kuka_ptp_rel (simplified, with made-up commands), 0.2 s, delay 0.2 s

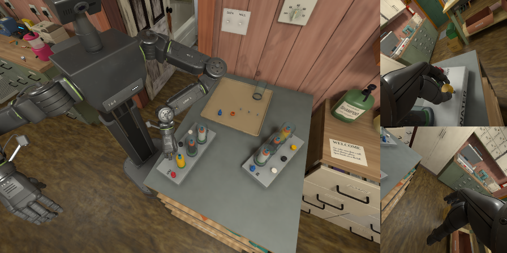R joints 108 113 -81 140 -91 80 -152, 324 -383 1173, 0 0 -100, 100 0 0, 81, tips 13 -10 103, 18 89 104, 3 90 105, -11 90 102, -24 88 86. L joints 74 30 -107 129 27 -66 74, 364 -17 932, 0 0 -100, -77 64 0, 16, tips 11 -23 104, 21 -51 106, 5 -54 105, -9 -36 47, -18 -35 43. Torso joints 799. Base. Camera 697 -198 1651, -41 41 -81, 75 67 -4

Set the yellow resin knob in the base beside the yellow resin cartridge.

L: PTP_REL {A1 -0.64, A2 0.11, A3 -0.14, A4 -0.50, A5 -0.70, A6 0.78, A7 0.06}
L: GRIP(1.6)
